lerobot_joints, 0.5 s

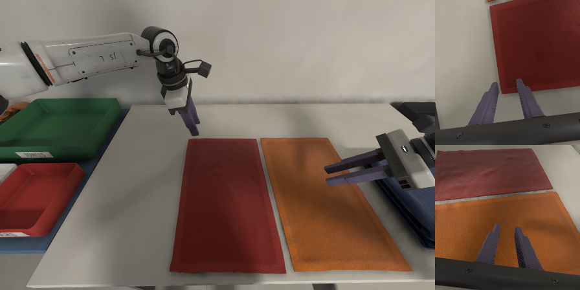R joints 9 52 11 107 -86 95 127, 420 -306 892, 20 63 -75, 95 -31 -1, 31. L joints 99 21 -100 70 -79 74 138, 593 74 917, 14 -19 -97, -99 -1 -14, 39. Torso joints 314. Base. Head 0 46. Camera 151 0 1284, 70 0 -72, 0 -100 0
{"right_j1.pos": 8.7, "right_j2.pos": 52.5, "right_j3.pos": 10.9, "right_j4.pos": 106.7, "right_j5.pos": -86.3, "right_j6.pos": 95.5, "right_j7.pos": 126.7, "right_grip.pos": 24, "left_j1.pos": 98.9, "left_j2.pos": 20.9, "left_j3.pos": -99.5, "left_j4.pos": 70.2, "left_j5.pos": -78.6, "left_j6.pos": 73.6, "left_j7.pos": 137.8, "left_grip.pos": 30, "t1.pos": 314.0, "forward.pos": 0.0, "left.pos": 0.0, "turn_left.pos": 0.0, "pan.pos": 0.1, "tilt.pos": 45.8}

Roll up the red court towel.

{"right_j1.pos": 32.5, "right_j2.pos": 42.2, "right_j3.pos": -14.2, "right_j4.pos": 95.1, "right_j5.pos": -92.7, "right_j6.pos": 94.8, "right_j7.pos": 129.0, "right_grip.pos": 24, "left_j1.pos": 98.9, "left_j2.pos": 20.9, "left_j3.pos": -99.5, "left_j4.pos": 70.1, "left_j5.pos": -78.5, "left_j6.pos": 73.6, "left_j7.pos": 137.8, "left_grip.pos": 30, "t1.pos": 313.9, "forward.pos": -0.2, "left.pos": 0.0, "turn_left.pos": 0.0, "pan.pos": 0.1, "tilt.pos": 45.7}
